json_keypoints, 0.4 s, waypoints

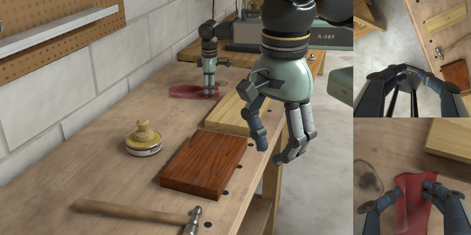R 425 -606 20, -4 -7 -100, 46 89 -8, 41, tips 0 -29 145, 12 29 146, -12 29 146. L 689 214 307, 2 -1 -100, 32 -95 2, 21, tips 0 20 145, 12 -18 146, -12 -18 146. Camera 969 612 615, -28 -84 -47, -94 34 -5
{"right": {"points": [429.5, -597.2, 139.3, 410.8, -633.0, 22.2, 438.6, -579.0, 17.2], "thumb": [0.0, -29.3, 144.9], "index": [11.5, 28.6, 146.3], "middle": [-11.5, 28.7, 146.3]}, "left": {"points": [687.3, 215.1, 426.5, 695.8, 194.2, 306.9, 682.7, 232.8, 306.1], "thumb": [0.0, 19.6, 145.1], "index": [11.5, -18.4, 146.4], "middle": [-11.5, -18.1, 146.0]}}

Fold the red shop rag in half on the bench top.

{"right": {"points": [428.7, -598.2, 140.9, 400.2, -653.0, 25.8, 447.3, -561.5, 17.0], "thumb": [0.0, -52.7, 145.6], "index": [11.5, 51.8, 146.7], "middle": [-11.5, 51.9, 146.7]}, "left": {"points": [687.6, 214.6, 426.4, 696.1, 193.8, 306.8, 683.1, 232.4, 306.1], "thumb": [0.0, 19.4, 145.0], "index": [11.5, -18.8, 146.2], "middle": [-11.5, -18.4, 145.9]}}
